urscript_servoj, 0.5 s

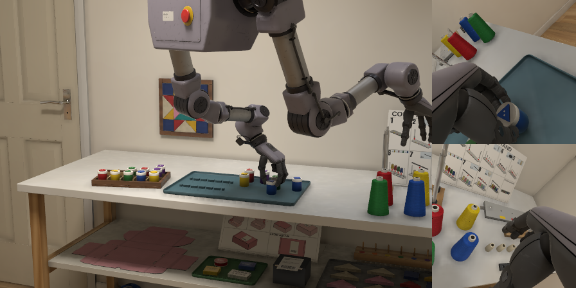R joints 18 -1 95 -1 -76 0, 575 -267 262, 0 0 -100, 100 0 0, 96, tips 15 -12 123, 26 105 124, 5 106 125, -16 106 122, -40 102 103. L joints 13 7 68 44 -72 -80, 464 230 48, 0 0 -100, -36 93 0, 32, tips 15 -23 124, 23 -71 125, 5 -69 125, -11 -40 65, -27 -38 59. Torso joints 738. Base. Camera -960 -1298 610, 60 78 -20, 79 -61 0
servoj([0.3153, -0.0091, 1.6624, -0.0088, -1.3319, -0.0008]) # right
rq_move(0) # right
set_thumb([0.015, -0.012, 0.123]) # right
set_index([0.026, 0.105, 0.124]) # right
set_middle([0.005, 0.106, 0.125]) # right
set_ring([-0.016, 0.106, 0.122]) # right
set_little([-0.040, 0.102, 0.103]) # right
servoj([0.2295, 0.1242, 1.1900, 0.7685, -1.2557, -1.4002]) # left
rq_move(171) # left
set_thumb([0.015, -0.023, 0.124]) # left
set_index([0.023, -0.071, 0.125]) # left
set_middle([0.005, -0.069, 0.125]) # left
set_ring([-0.011, -0.040, 0.065]) # left
set_little([-0.027, -0.038, 0.059]) # left
set_torso([0.738])
set_base([0.000, 0.000, 0.0000])

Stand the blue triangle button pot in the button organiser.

servoj([0.1903, 0.1334, 1.3553, 0.7496, -1.3427, -1.2990]) # left
rq_move(213) # left
set_thumb([0.015, -0.035, 0.122]) # left
set_index([0.022, -0.064, 0.124]) # left
set_middle([0.005, -0.065, 0.124]) # left
set_ring([-0.011, -0.040, 0.059]) # left
set_little([-0.027, -0.038, 0.055]) # left
